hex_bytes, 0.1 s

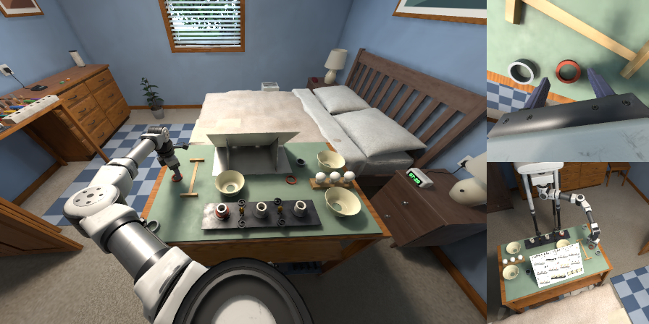R -336 600 532, 0 100 0, 65 0 -76, 73. Base. Head 0 45. Camera 658, 0 71 71, 100 0 0

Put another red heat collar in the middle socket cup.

7ED80284180080080056F800800800800800
